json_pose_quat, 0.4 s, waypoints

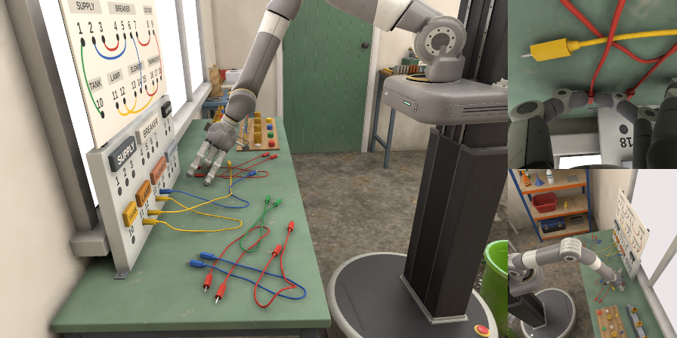R 733 -149 9, 54 0 -84, 12 99 8, 6, tips 0 -18 158, 30 122 160, 0 12 160, -30 114 165. Camera 623 925 479, -5 -91 -41, -100 8 -4
{"arm": {"position": [0.733, -0.149, 0.009], "rotation": [0.278, 0.070, 0.958, 0.021], "gripper": 0.006, "thumb": [0.000, -0.018, 0.158], "index": [0.030, 0.122, 0.160], "middle": [0.000, 0.012, 0.160], "ring": [-0.030, 0.114, 0.165]}}

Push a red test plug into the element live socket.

{"arm": {"position": [0.732, -0.137, 0.043], "rotation": [0.279, 0.071, 0.958, 0.008], "gripper": 0.000, "thumb": [0.000, -0.009, 0.153], "index": [0.030, 0.118, 0.164], "middle": [0.000, -0.002, 0.152], "ring": [-0.030, 0.110, 0.168]}}
